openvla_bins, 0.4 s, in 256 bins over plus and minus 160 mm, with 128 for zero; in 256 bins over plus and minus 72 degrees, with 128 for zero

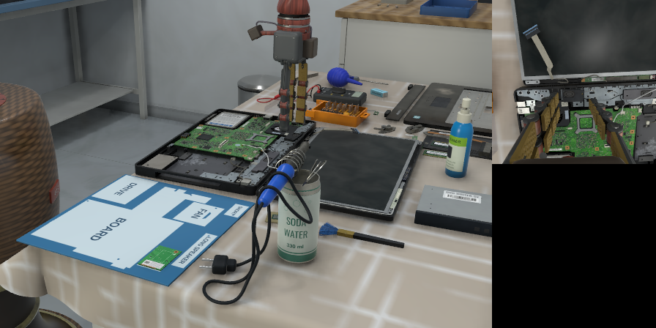R 90 -98 1254, -1 92 38, -38 35 -86, 52. Base. Camera 457, 1 -92 -39

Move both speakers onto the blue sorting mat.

127 146 136 128 128 128 100 128 128 128
